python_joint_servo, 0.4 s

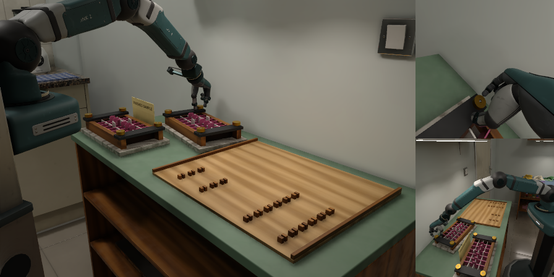R joints 3 67 60 13 11, 818 -18 898, 6 11 -99, 98 -21 4, 27, tips 15 18 124, 15 75 126, 7 44 70. Torso joints 703. Base. Camera -422 -719 1254, 83 45 -33, 47 -88 -1
arm.servo_j([0.052, 1.174, 1.048, 0.229, 0.196])
arm.gripper.move(0.027)
arm.move_thumb(0.015, 0.018, 0.124)
arm.move_index(0.015, 0.075, 0.126)
arm.move_middle(0.007, 0.044, 0.070)
torso.move(0.703)
base.move(0.000, 0.000, 0.000)

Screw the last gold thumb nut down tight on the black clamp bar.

arm.servo_j([0.052, 1.176, 1.045, 0.229, 0.195])
arm.gripper.move(0.024)
arm.move_thumb(0.016, 0.020, 0.125)
arm.move_index(0.015, 0.074, 0.126)
arm.move_middle(0.006, 0.043, 0.074)
